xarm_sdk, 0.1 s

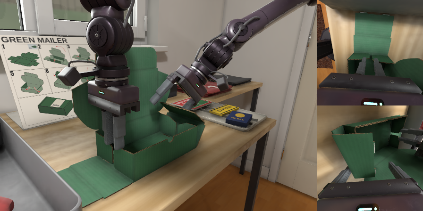R 455 -91 83, 35 57 -74, 2 79 62, 110. L 422 111 67, -2 0 -100, 100 -2 -2, 23. Base. Camera 78 354 276, 64 -70 -30, -73 -68 4
right.set_servo_cartesian([455.2, -91.0, 83.2, 140.2, 15.5, 166.1])
right.set_gripper_position(850)
left.set_servo_cartesian([422.2, 110.6, 66.9, -178.8, -0.1, 89.1])
left.set_gripper_position(178)
base.move(0.0, 0.0, 0.0)

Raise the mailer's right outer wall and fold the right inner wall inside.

right.set_servo_cartesian([456.0, -89.1, 83.9, 138.6, 14.8, 165.7])
right.set_gripper_position(847)
left.set_servo_cartesian([420.0, 111.8, 58.4, -178.5, -0.2, 89.2])
left.set_gripper_position(195)
base.move(0.0, 0.1, 0.0)
